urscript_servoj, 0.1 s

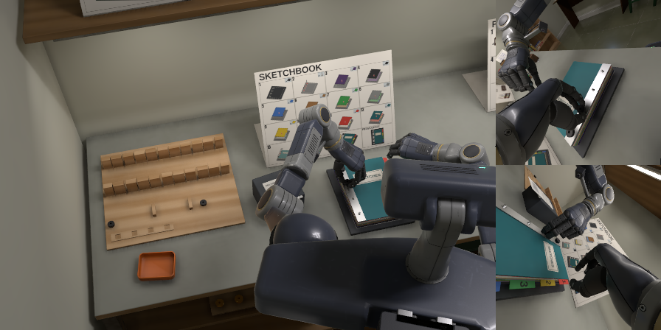R joints 2 48 -19 42 78 -61 -98, 659 27 97, 38 41 -83, 4 89 45, 9, tips 15 30 124, 15 64 126, 6 44 74, -10 40 66, -21 39 60. L joints 19 58 -39 40 70 -93 -93, 578 154 63, 0 0 -100, 16 99 0, 12, tips 15 -33 124, 24 -61 125, 6 -60 125, -10 -42 56, -22 -41 51. Torso joints 602. Base. Camera -494 141 1422, 61 18 -77, 23 -97 -4
servoj([0.0310, 0.8465, -0.3312, 0.7366, 1.3654, -1.0576, -1.7142]) # right
rq_move(231) # right
set_thumb([0.015, 0.030, 0.124]) # right
set_index([0.015, 0.064, 0.126]) # right
set_middle([0.006, 0.044, 0.074]) # right
set_ring([-0.010, 0.040, 0.066]) # right
set_little([-0.021, 0.039, 0.060]) # right
servoj([0.3289, 1.0140, -0.6856, 0.6962, 1.2136, -1.6219, -1.6196]) # left
rq_move(223) # left
set_thumb([0.015, -0.033, 0.124]) # left
set_index([0.024, -0.061, 0.125]) # left
set_middle([0.006, -0.060, 0.125]) # left
set_ring([-0.010, -0.042, 0.056]) # left
set_little([-0.022, -0.041, 0.051]) # left
set_torso([0.602])
set_base([0.000, 0.000, 0.0000])

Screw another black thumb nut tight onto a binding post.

servoj([0.0311, 0.8466, -0.3310, 0.7355, 1.3660, -1.0580, -1.7150]) # right
set_index([0.016, 0.064, 0.126]) # right
servoj([0.3308, 1.0114, -0.6861, 0.7017, 1.2111, -1.6216, -1.6155]) # left
rq_move(254) # left
set_thumb([0.015, -0.043, 0.122]) # left
set_index([0.023, -0.054, 0.123]) # left
set_middle([0.006, -0.056, 0.123]) # left
set_ring([-0.010, -0.043, 0.056]) # left
set_little([-0.021, -0.041, 0.052]) # left
set_base([0.000, 0.000, -0.0003])
